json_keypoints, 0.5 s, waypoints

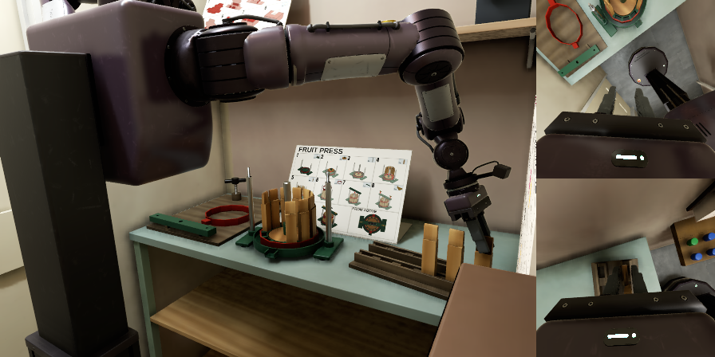R 483 -554 142, -9 -40 -91, -98 21 0, 20. L 332 136 479, 0 0 -100, -63 -78 0, 34. Base. Camera -394 -600 495, 80 55 -23, 55 -83 -5
{"right": {"points": [493.6, -506.5, 251.4, 502.4, -558.2, 141.7, 463.4, -549.8, 141.8]}, "left": {"points": [331.7, 135.6, 599.3, 315.0, 114.5, 479.3, 349.0, 156.6, 479.4]}, "base": [0.0, 0.0, 0.000]}

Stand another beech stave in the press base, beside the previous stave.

{"right": {"points": [493.9, -507.0, 251.1, 493.0, -556.6, 141.3, 473.4, -552.4, 141.4]}, "left": {"points": [332.5, 135.3, 599.1, 315.5, 114.2, 479.1, 349.5, 156.3, 479.1]}}
